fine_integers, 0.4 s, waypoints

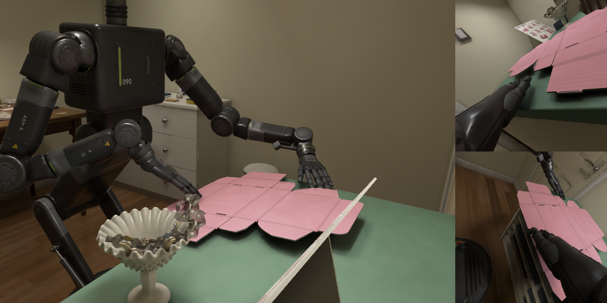R 244 -84 772, -7 -6 -100, 74 67 -9, 30, tips 56 104 74, 27 143 97, 4 154 101, -18 145 97, -40 123 85. L 569 264 742, 20 -30 -93, -52 77 -36, 29, tips 55 -104 74, 27 -142 99, 4 -153 102, -17 -145 98, -40 -121 88. Base. Camera 883 -808 1209, -48 83 -29, 86 51 3
24356,-8408,77165,-12544,-28333,1243,2988,5575,10377,7402,2663,14339,9695,398,15391,10097,-1790,14474,9725,-4023,12305,8479,56928,26389,74248,-8792,28579,-5332,2880,5546,-10398,7423,2685,-14209,9890,434,-15347,10191,-1734,-14469,9756,-3952,-12119,8754,0,0,0

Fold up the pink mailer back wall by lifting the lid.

24370,-8460,77101,-12522,-28310,1307,2895,5649,10384,7414,2669,14336,9700,512,15292,10295,-1796,14474,9723,-4031,12305,8477,59000,22405,73477,-8255,28583,-5856,2843,5526,-10396,7416,2719,-14417,9497,436,-15279,10251,-1718,-14494,9770,-4053,-12353,8423,4,-9,-1
